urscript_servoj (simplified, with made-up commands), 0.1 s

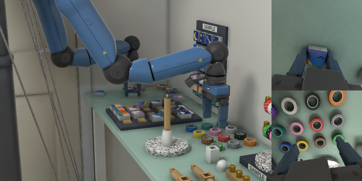R joints 17 23 82 0 -105 -17, 549 -362 77, 0 0 -100, 0 -100 0, 94. L joints 7 6 95 0 -101 -112, 469 263 16, 0 0 -100, -97 26 0, 48. Torso joints 709. Base. Camera -149 -1628 568, 31 91 -26, 95 -32 -1
right: servoj([0.3018, 0.3993, 1.4374, -0.0002, -1.8368, -0.3019])
right: rq_move(0)
left: servoj([0.1234, 0.0990, 1.6613, 0.0028, -1.7577, -1.9517])
left: rq_move(125)
set_torso([0.709])
set_base([0.000, 0.000, 0.0000])

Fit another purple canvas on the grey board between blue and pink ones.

left: servoj([0.1233, 0.0993, 1.6633, 0.0027, -1.7601, -1.9516])
left: rq_move(234)
set_base([0.000, 0.000, -0.0002])
